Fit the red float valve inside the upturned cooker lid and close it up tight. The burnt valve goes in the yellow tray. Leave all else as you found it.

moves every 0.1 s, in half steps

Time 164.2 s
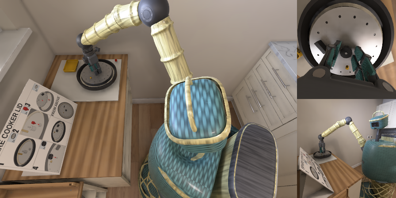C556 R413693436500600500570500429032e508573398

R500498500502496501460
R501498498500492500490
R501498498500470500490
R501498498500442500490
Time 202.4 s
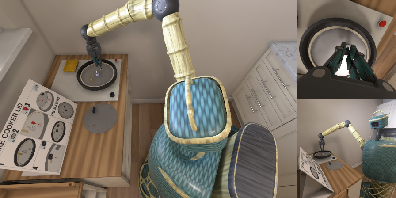C556 R416689451499600500600501505013e521580421

R398466520e420538497
R376492526e394558497
R375500525e389568494
R376500523e386576492
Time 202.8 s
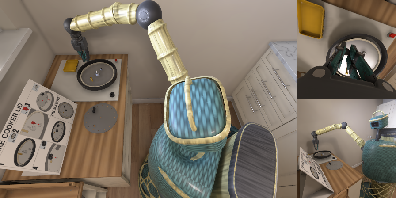C556 R391682456501600500600499505013e501591420

R375502525502500501500e386586488
R380508524e390596485
R391512520
R408532518
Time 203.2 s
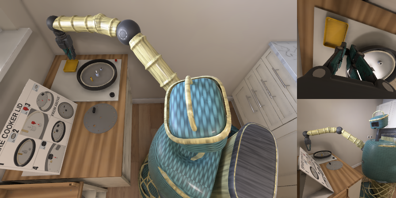C556 R367683461501600499600499504013e477612417

R427566513
R452580508
R479566505
R498536499
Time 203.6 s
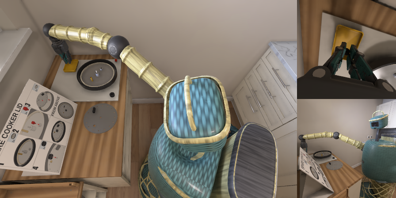C556 R356697463501600500600499504013e465629415

R501514498
hold
hold
R501502498
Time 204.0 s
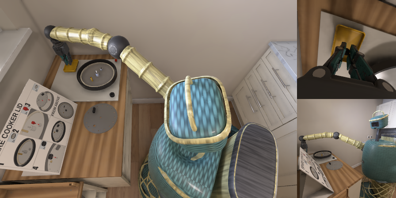C556 R356699463500600500600500504013e465629415

R500516500
R499532502
R498536504
R499526502
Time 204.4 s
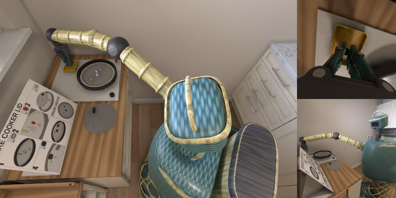C556 R356704463501600500600499504013e465631416

R501510498
R501502498
hold
hold
R500500500500500500517
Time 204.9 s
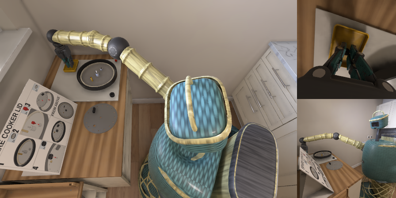C556 R356705463500600500600500504013e465631416

R500498500
R500488500
R500470500
R507442499
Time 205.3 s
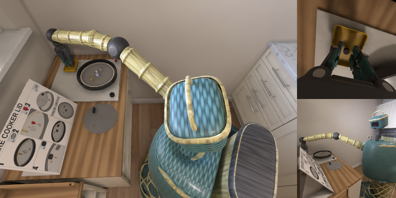C556 R356703463500600500600500504031e465630416

R521424503500500500504
R561428510e563420523
R600448518
R625472522
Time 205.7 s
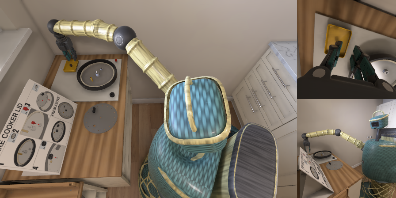C556 R368689466500600500600500504035e478614419

R632490522
R630498521
R633500523e617438536
R635500524
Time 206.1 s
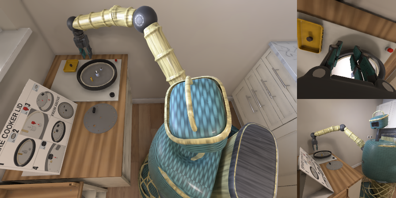C556 R395688470499600501600500505035e503596427

R635500524
R632498522
R630500521e613468523
R623514521
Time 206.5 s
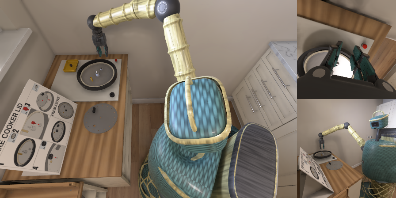C556 R424688475499600501600501505035e528587432

R608530520
R567544511
R528544504
R505530503
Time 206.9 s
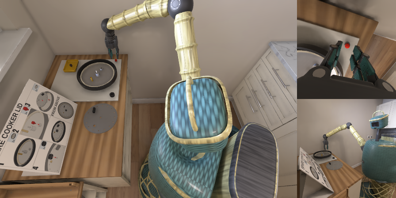C556 R439696478500600500600500505035e539586435

R500510500
hold
hold
hold
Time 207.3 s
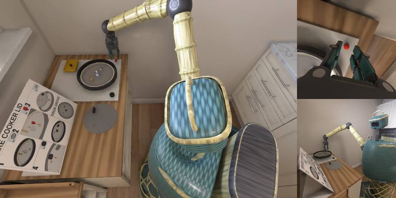C556 R439697478500600500600500505035e538586435

hold
hold
hold
hold
R499514502e501510510
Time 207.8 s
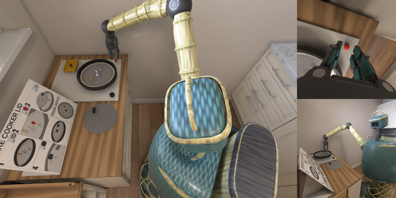C556 R439698478500600500600500505035e538586435

R501528503
R501534503
R500530500
R501520498
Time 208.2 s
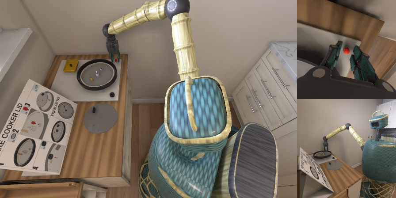C556 R439704479500600500600500505035e536589437

R500512500
hold
hold
R499498497499500502466
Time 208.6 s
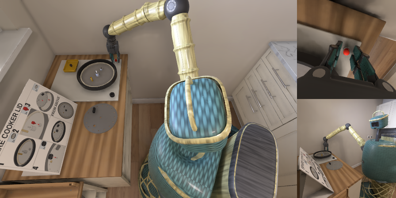C556 R439706479500600500600500505035e536590438

hold
hold
R500500500
hold
hold
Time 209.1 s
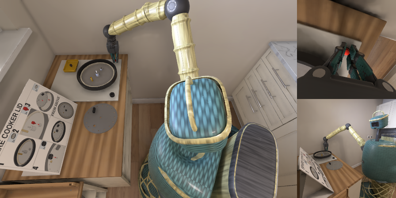C556 R439706479500600500600500505014e536590438

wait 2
R501494498
R501488498
R499482497
R498474499
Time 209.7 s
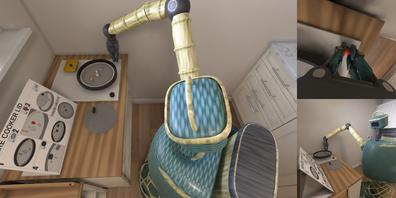C556 R439704479500600500600500504014e537589438

R498450499e513486489
R497426494e519478483
R480414471e504472472
R459422446e483470464
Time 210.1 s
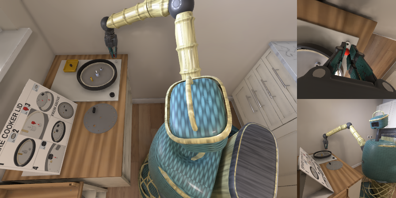C556 R439692478499600500600501504014e540584434

R437452423e459474457
R428484411e442482459
R428512411e439492467
R439526424e444500474
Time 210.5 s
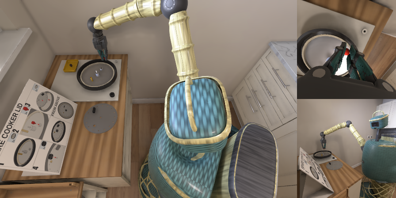C556 R424685459500600500600500505014e529580425

R462536452e461506488
R485540481e478510502
R497526496e493508508
R501510498e500504504
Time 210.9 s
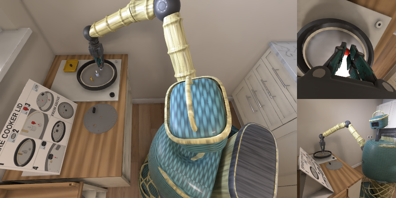C556 R419692453500600499600500504014e523582424

hold
hold
hold
hold
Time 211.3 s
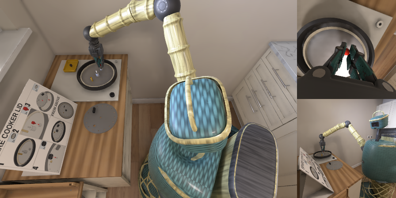C556 R419692452500600500600500505014e523582424

R498500499
R496502495
R495506493
R496508491
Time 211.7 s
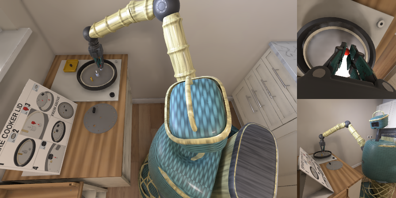C556 R418693452500600499600500505014e522582423

R496506491
R495506493
R497508496
R500512500
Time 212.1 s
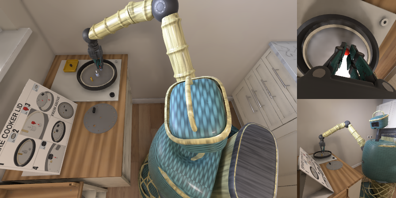C556 R417695450500600500600500505014e521582423

R500512500
R500512500
R500512500
R500508500
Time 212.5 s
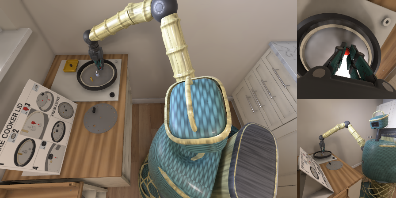C556 R417697450500600500600500505014e520583423

hold
hold
R498502499500500500521
hold
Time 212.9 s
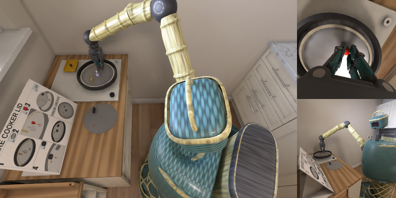C556 R417698450500600499600500505022e520583423

R500500500
R501498498
R501496498
R499492497
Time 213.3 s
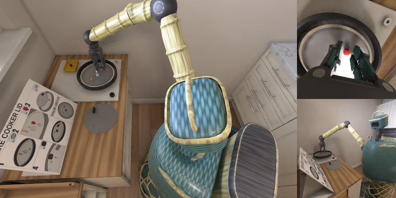C556 R417698450500600499600500505035e520583423

R500488500
R500480500
R500470496501500498504e511492497
R499450481
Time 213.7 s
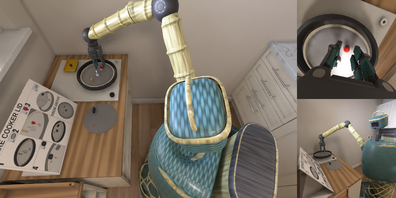C556 R417692450500600500600500505039e521582423

R500436462
R501452419
R501480382e505460446
R498496365e498464442
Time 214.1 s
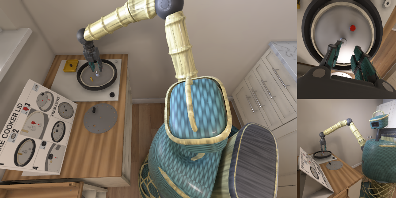C556 R417684430500600500600500505039e523574414

R501498364e495466438
R501500364e493468437
R500500361e490470435
R500500361e488472434
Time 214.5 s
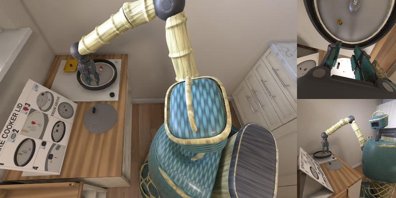C556 R418684401500600501600500505039e522567399

R500500361e486474433
R501506364e484480434
R501520373e478486436
R499556402e460500453
